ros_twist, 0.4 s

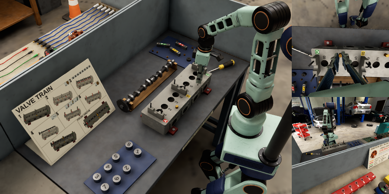R 286 -218 136, 0 1 -100, 0 100 1, 12. Base. Camera 168 913 1140, 24 -66 -72, -94 -34 0

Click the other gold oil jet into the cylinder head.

twist: {linear: {x: 0.006, y: -0.001, z: -0.018}, angular: {x: 0.00, y: 0.00, z: 0.00}}
gripper: {position: 0.000}
cmd_vel: {linear: {x: 0.000, y: 0.000}, angular: {z: 0.000}}
